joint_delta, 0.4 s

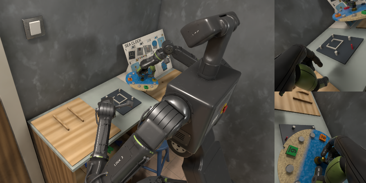R joints 26 53 -18 124 67 -81 0, 421 -225 150, 0 0 -100, 74 67 0, 14, tips 17 26 106, 17 67 108, 6 44 74, -10 40 66, -21 39 59. L joints 15 43 -32 131 43 -59 24, 387 80 99, 6 -35 -93, -82 52 -25, 15, tips 15 -26 124, 15 -68 125, 6 -43 74, -10 -41 66, -22 -39 60. Torso joints 445. Base. Camera -164 679 864, 45 -65 -61, -77 -63 9

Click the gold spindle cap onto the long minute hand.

R523487485487508490485499t499500500i500500499m500500500r500500500l501500499 L500500500500500500500499t500500500i499501500m500500500r500500499l500500500 B500500500
